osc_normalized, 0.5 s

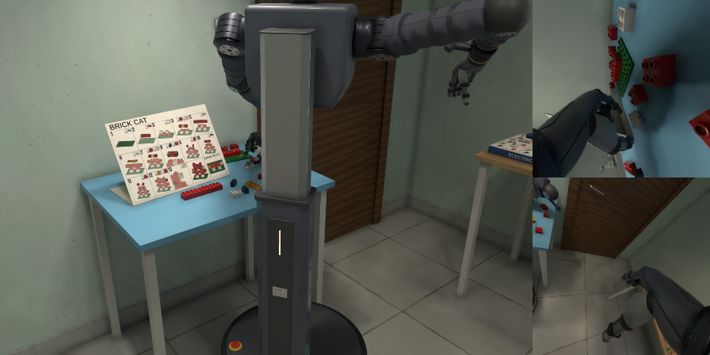R 290 -451 373, 0 0 -100, 94 34 0, 96, tips 15 -12 123, 21 106 124, 4 106 125, -13 107 122, -28 104 102. L 408 305 44, -72 31 -62, -40 -92 0, 31, tips 16 -15 124, 15 -79 125, 6 -43 74, -10 -40 66, -21 -39 59. Base. Camera -1300 -342 722, 87 30 -39, 32 -95 -1

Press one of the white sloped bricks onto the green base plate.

[0.000, 0.000, 0.000, 0.000, 0.000, 0.000, -1.00, 0.000, 0.000, 0.000, 0.000, 0.000, 0.000, 0.000, 0.000, 0.000, 0.000, 0.000, 0.000, 0.000, 0.000, 0.000, -0.003, 0.008, -0.136, 0.000, 0.003, -0.013, 0.53, -0.006, -0.038, 0.000, 0.001, 0.045, 0.000, 0.000, 0.000, 0.000, 0.000, 0.000, 0.000, 0.000, 0.000, 0.000, 0.000, 0.000, 0.000]
